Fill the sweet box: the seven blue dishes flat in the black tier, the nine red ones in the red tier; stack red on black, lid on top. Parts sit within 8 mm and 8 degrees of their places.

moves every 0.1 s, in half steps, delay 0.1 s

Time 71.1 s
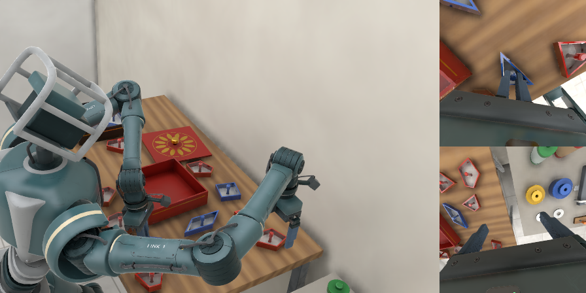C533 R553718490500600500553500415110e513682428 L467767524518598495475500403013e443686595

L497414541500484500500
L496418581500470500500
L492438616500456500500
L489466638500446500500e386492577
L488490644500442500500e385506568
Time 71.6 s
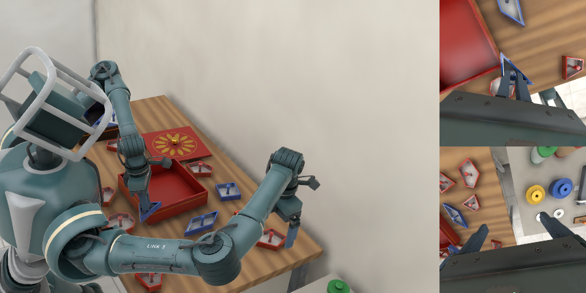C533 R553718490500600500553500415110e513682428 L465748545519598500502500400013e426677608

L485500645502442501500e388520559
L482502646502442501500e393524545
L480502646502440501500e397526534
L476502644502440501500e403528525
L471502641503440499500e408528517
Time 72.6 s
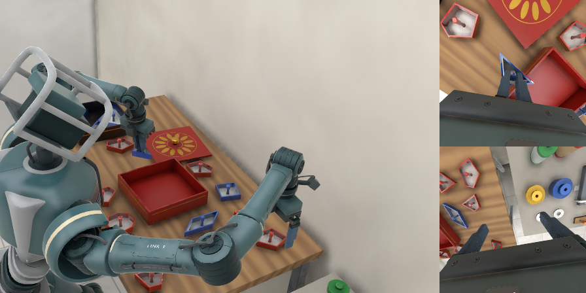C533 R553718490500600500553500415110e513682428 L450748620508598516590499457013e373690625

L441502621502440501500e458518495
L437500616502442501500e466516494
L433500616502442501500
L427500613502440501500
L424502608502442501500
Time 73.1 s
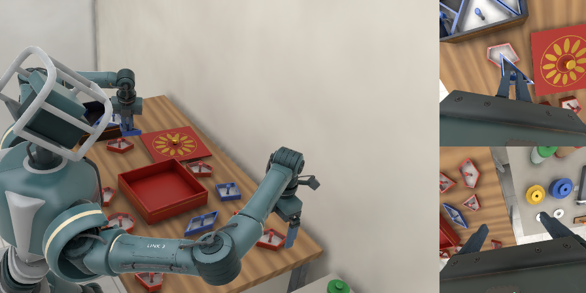C533 R553718490500600500553500415110e513682428 L433748652498598518599500511013e362696624

L420500606502442501500
L415500602502442501500
L415500600502442501500
L411500597502440501500e516492505
L412500596502442501500e526482505
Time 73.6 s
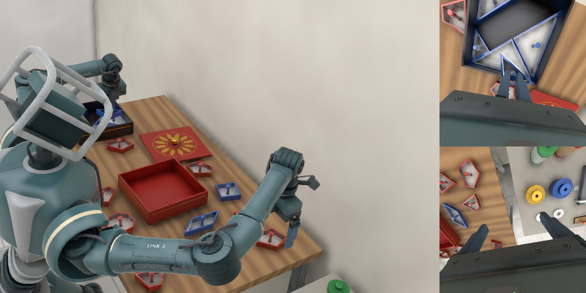C533 R553718490500600500553500415110e513682428 L410748680488598514578500562013e359698623

L417498589502446501500e538486508
L427498577502454501500
L452500552503468502500
L477500528503484502500
L492506512
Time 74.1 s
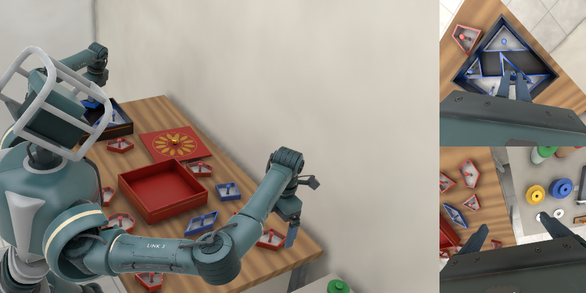C533 R553718490500600500553500415110e513682428 L392748699483598509547500588013e369696626

L497516505
L502520501
L503520499
hold
L500502500
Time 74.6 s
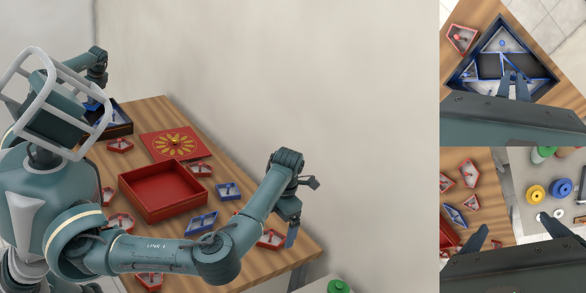C533 R553718490500600500553500415110e513682428 L391753700483598509546500589013e370697626

L500500500
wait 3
L503500499
L507504500499502502500
L510510499
L507522500500502500500
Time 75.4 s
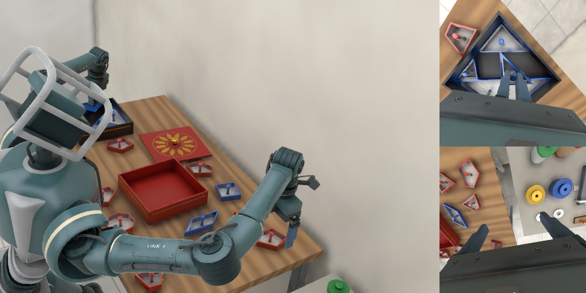C533 R553718490500600500553500415110e513682428 L392754700482598509547501588013e371697626

L504534500
L500542500
L501542498
L500536500
L502528501
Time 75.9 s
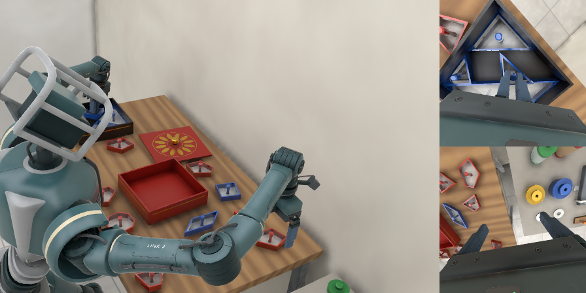C533 R553718490500600500553500415110e513682428 L393763700482598509548500588013e372700627

L504520500
L504510500
L503506499
L500504500
hold
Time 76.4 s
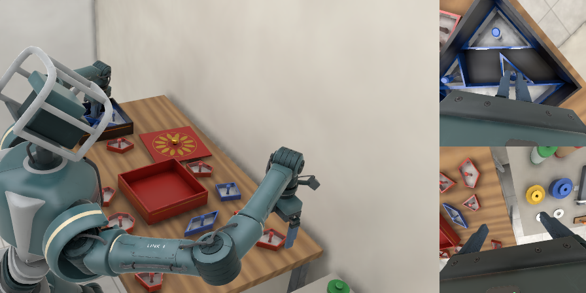C533 R553718490500600500553500415110e513682428 L394768700483598509548500588013e373702627

hold
hold
L500500500500500500513
hold
hold
hold
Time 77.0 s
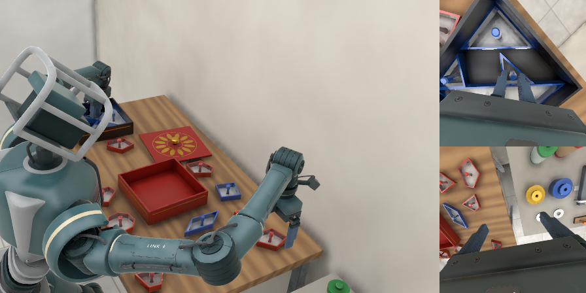C533 R553718490500600500553500415110e513682428 L394768700483598509548500588026e373702627

hold
hold
L500484500
L503466499500502500500
L510450492500508500500
L525446480500516500500
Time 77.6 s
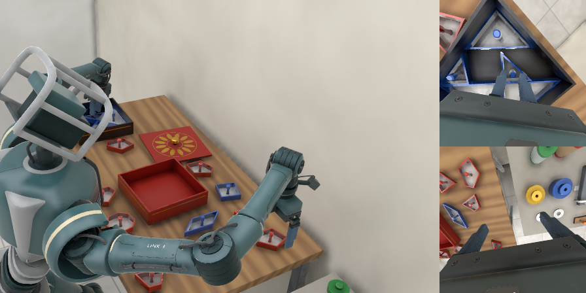C533 R553718490500600500553500415110e513682428 L394763700483598509549500587026e373701627

L555462459502532501500
L582486439502550504500
L599498428502560504500e483494496
L607500422502564501500e495488497
L611500417502568501500
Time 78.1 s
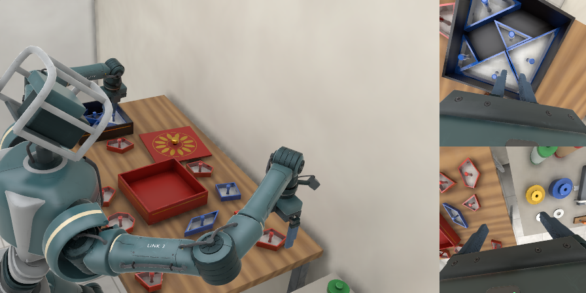C533 R553718490500600500553500415110e513682428 L414756685486597518580500560026e366698625

L611500417503568502500
L612500418503566499500
L613500416503566499500
L610500418503566499500e547482504
L613500416503568499500e557482504
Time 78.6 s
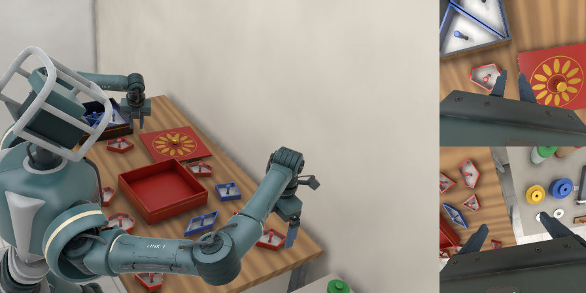C533 R553718490500600500553500415110e513682428 L444756662499597526600500501026e372695626

L613500416503566499500e564482501
L613502416503566499500e570484498
L612500415502566497500e570488495
L612498415502568497500e572492492
L613500413502568497500e580496487
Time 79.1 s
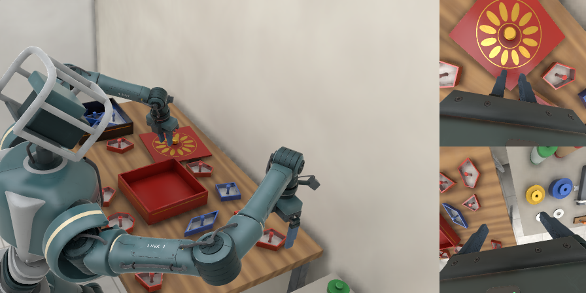C533 R553718490500600500553500415110e513682428 L475756639517596523581500441026e390690626

L613500413502566497500e580500483
L612500411500566496500e583506478
L608498413500566496500e585508471
L611498412500568496500
L610498411502566494500
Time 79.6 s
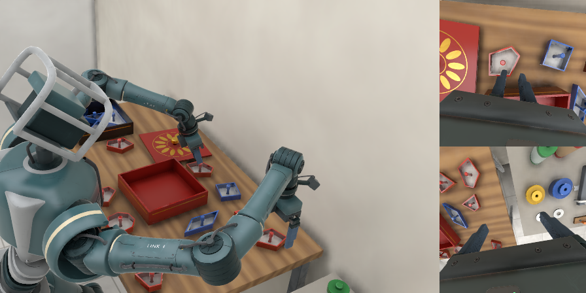C533 R553718490500600500553500415110e513682428 L506756615530595510530500405026e413691620

L606500413500564496500
L597500420500560496500
L571500441500546496500
L544500464499530497500
L519506486499514497500
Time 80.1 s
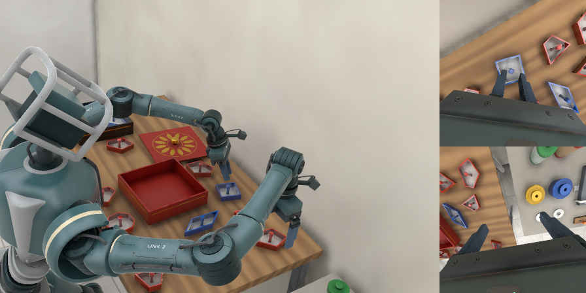C533 R553718490500600500553500415110e513682428 L530756595534594493479500402026e436698607

L505514496
L502520501
L501522503
L499514502
hold
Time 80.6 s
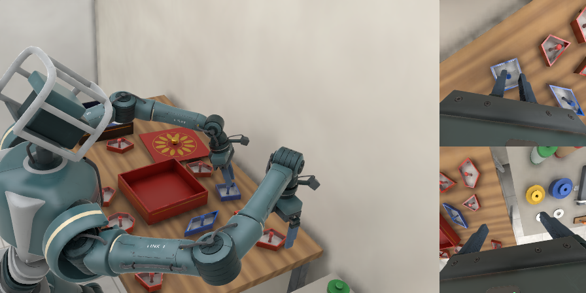C533 R553718490500600500553500415110e513682428 L532761594534593491475500403026e438701605

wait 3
L499500502
L498502503
L495510508
L492520512
L496530509
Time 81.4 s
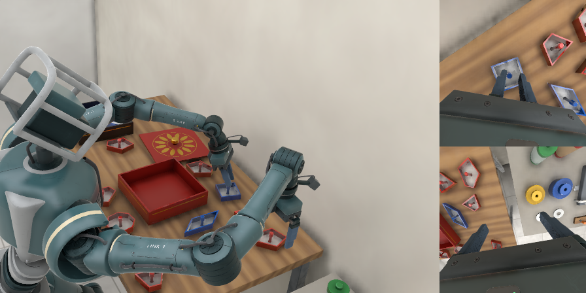C533 R553718490500600500553500415110e513682428 L531761594535593491475500403026e438701606

L500536504
L500530500
L500516500
hold
hold
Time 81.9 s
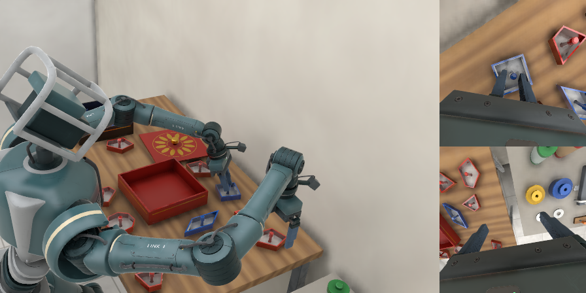C533 R553718490500600500553500415110e513682428 L530769596534593491475500403026e437705606

L498500499499500502474
hold
hold
hold
hold
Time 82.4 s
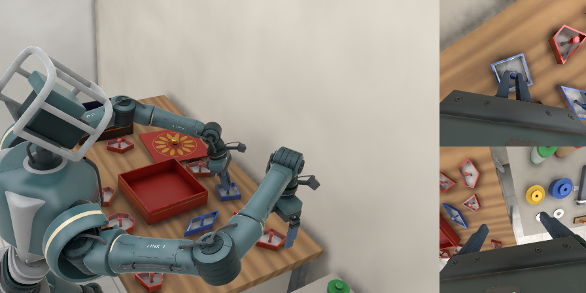C533 R553718490500600500553500415110e513682428 L530769596534594491475499403013e437705606

hold
L499488502
L491470506
L467436522501504498500
L438414537500506500500
L412414555500510500500e411448557
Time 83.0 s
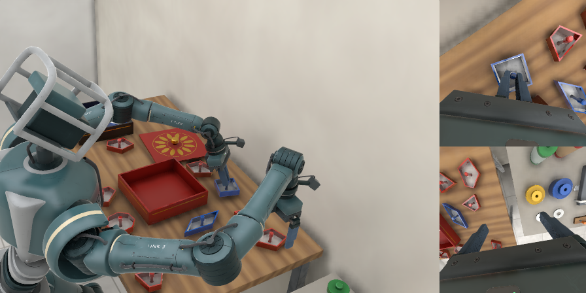C533 R553718490500600500553500415110e513682428 L527762598534594491474500403013e434701609

L396434566500512500500
L386464570499512502500
L385488571499512502500
L388498571499514502500
L385498571499514502500
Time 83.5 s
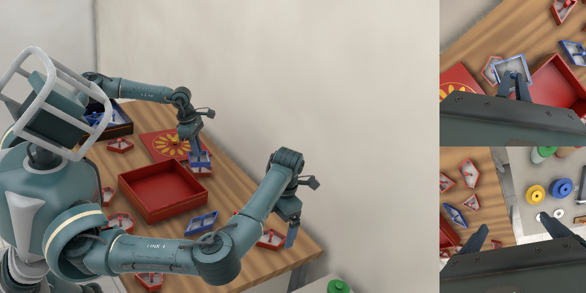C533 R553718490500600500553500415110e513682428 L500748615533594488465500406013e406694623

L385500571500512500500
L386500570500512500500
L386500570501512503500
L387500572501512503500
L388502571500512500500e423508491
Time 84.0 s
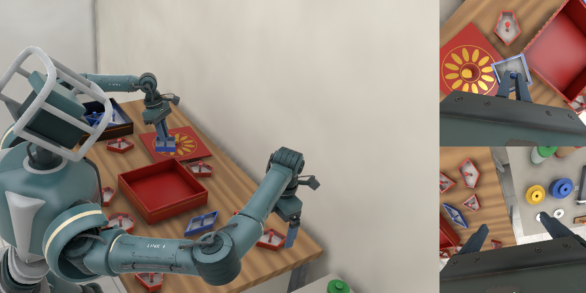C533 R553718490500600500553500415110e513682428 L469747634531594484454500411013e378699627

L386502570500512500500
L388500571500512500500
L387500572499514502500
L388500571499514502500
L388500571502512501500
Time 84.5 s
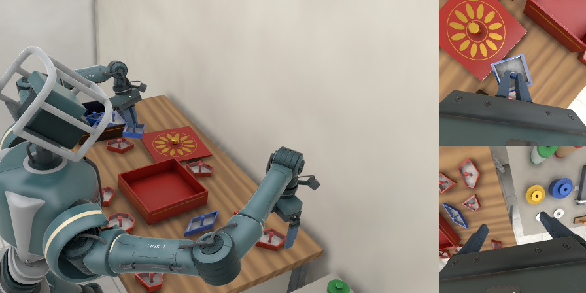C533 R553718490500600500553500415110e513682428 L438748654529594480444499417013e359702624

L388500571502512501500
L388500571500512500500
L389500569500512500500
L389500569502512501500
L398500565502512501500
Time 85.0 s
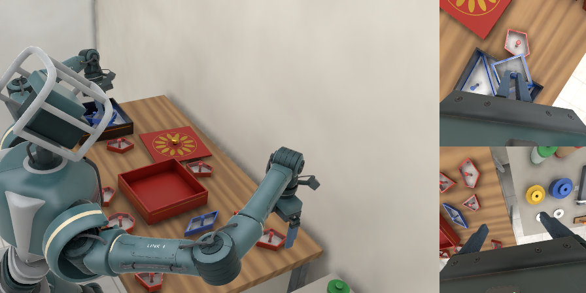C533 R553718490500600500553500415110e513682428 L407747673526594476435499424013e353704622

L417500556502510501500
L446500536
L474502519501504503500
L493508507
L499516502
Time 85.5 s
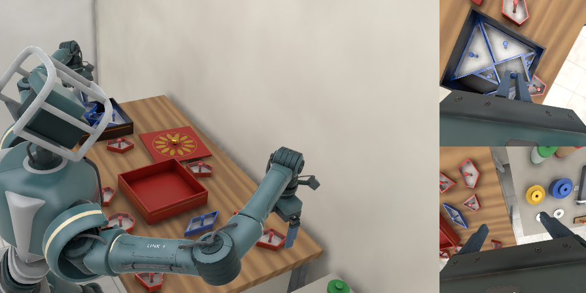C533 R552718490500600500553500415110e513682428 L387748685524594475429500429013e362702625

L501520503
L502518501
L502512501
hold
hold
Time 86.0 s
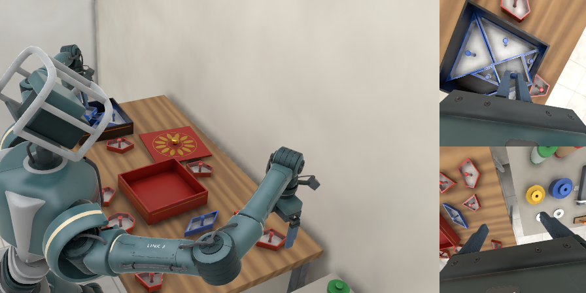C533 R553718490500600500553500415110e513682428 L387752685524594475429499430013e362704625

hold
L500502500
L497510501500498500500
L494522501
L496534502
L496542502
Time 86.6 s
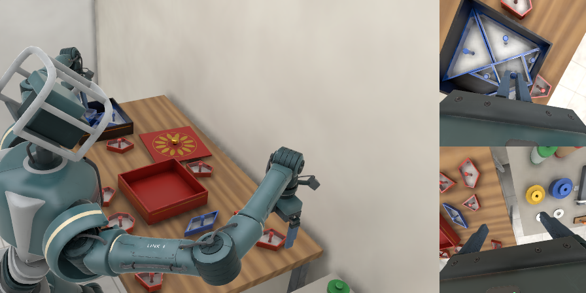C533 R553718490500600500553500415110e513682428 L386756686524594475429499429013e362704625

L499542502
L500536500
L500528500
L500518500
L500510500
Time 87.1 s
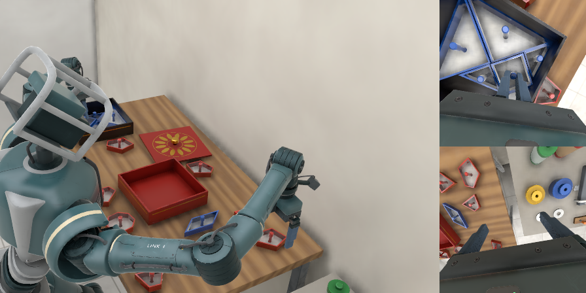C533 R553718490500600500553500415110e513682428 L386765686524594475429499429013e363708625

L500506500
L500504500
hold
hold
hold
L500500500500500500513
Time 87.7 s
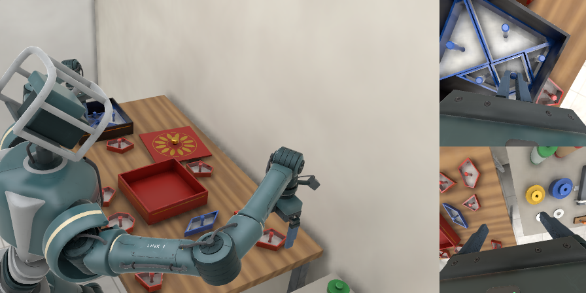C533 R553718490500600500553500415110e513682428 L386767686524594475429499429013e363708625

hold
hold
hold
hold
hold
L500486500
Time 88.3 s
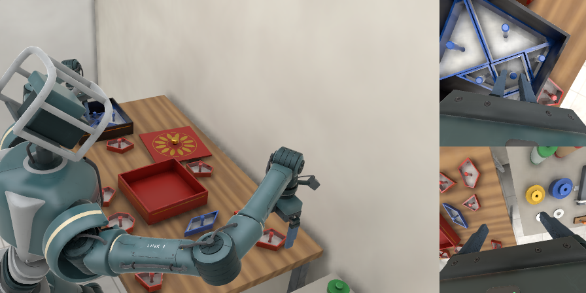C533 R553718490500600500553500415110e513682428 L386767686524594475429499429026e363708625

L503468499
L512454493
L526450486502502501500
L556464469506504506500
L585486453507506507500
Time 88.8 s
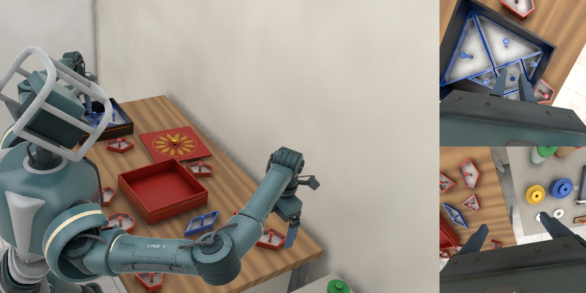C533 R553718490500600500553500415110e513682428 L390757684523594476429499430026e360706624

L606498439509508508500
L617502433509510508500
L621502430511512509500
L622500429511512509500
L617500425511510509500
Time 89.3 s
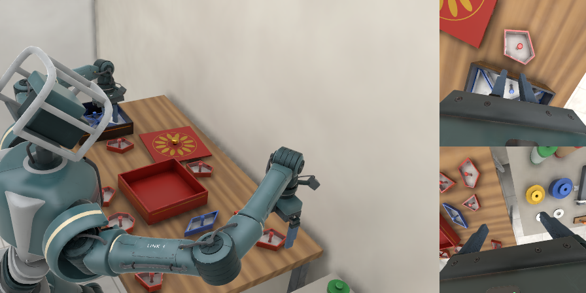C533 R553718490500600500553500415110e513682428 L420757666512598484423499436026e358705623

Re500500500 L610500426509510508500e555490514
L609500423510510506500e567486514
L605500422512510508500
L598502418512510508500
L596500414512510508500
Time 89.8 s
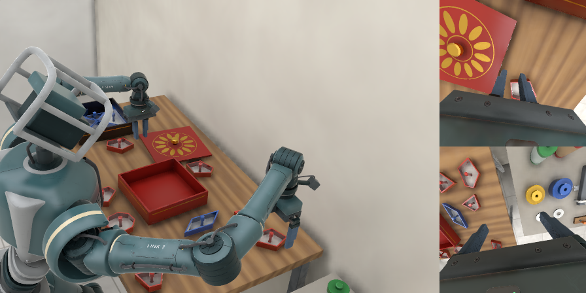C533 R553718490500600500553500415110e513682428 L450757645503600494417499444026e374703627

L591500414512510508500
L585500412512510508500
L581500407511510505500e590486486
L576500404513510506500e592482479
L571498401513510506500
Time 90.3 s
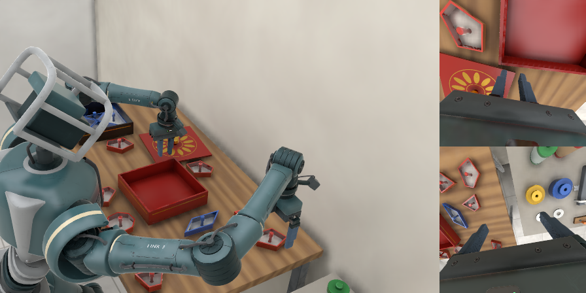C533 R553718490500600500553500415110e513682428 L474757621497600505412500452026e399701626

L568500398513510506500
L564500396513512506500
L561500394513510506500
L556500391511510505500
L554500387511510505500
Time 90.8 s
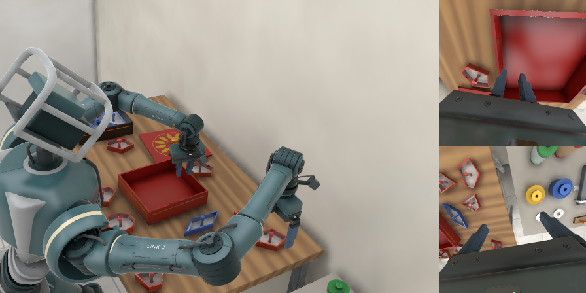C533 R553718490500600500553500415110e513682428 L492756592492598519408500461026e426698615

L551498388514510504500
L548500386514510504500
L544500391512510503500
L540500397511510505500
L531498422508508503500
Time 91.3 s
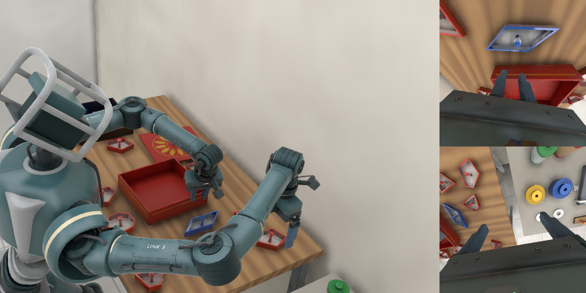C533 R553718490500600500553500415110e513682428 L505756561490594531405500470026e449697591

L518500454504504500500
L507508481503502499500
L502516494
L500520500
L502520501
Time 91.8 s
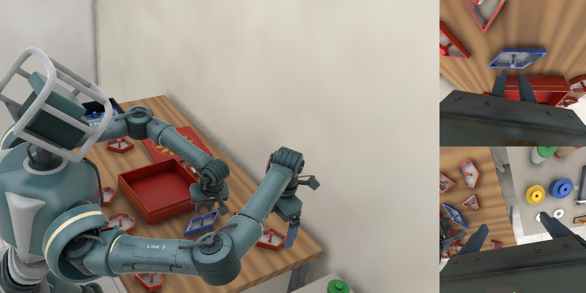C533 R553718490500600500553500415110e513682428 L509758552490593535404500473026e455698579

L502514501
hold
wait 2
L499500502
L500502504
L500510507
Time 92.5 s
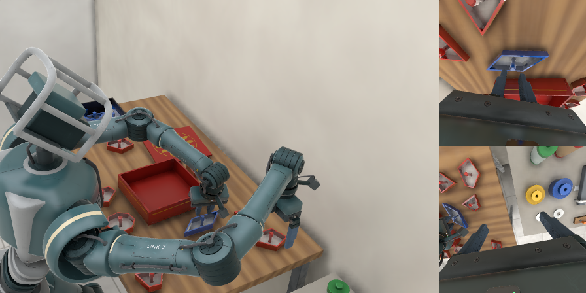C533 R553718490500600500553500415110e513682428 L509761552490593535404500473026e455700579

L499520509
L500528507
L501532503
L500524500
L500514500
